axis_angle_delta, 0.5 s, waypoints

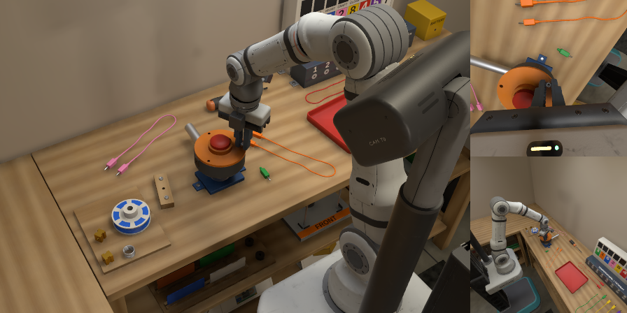R 480 29 973, 0 0 -100, -88 -48 0, 10. Base. Camera -334 593 1920, 59 -39 -71, -53 -84 2

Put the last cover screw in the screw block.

position: 0.0 0.1 2.5; rotation: -0.30 -0.03 0.95 1.4; gripper: 0.0
base: 0.0 0.0 0.0
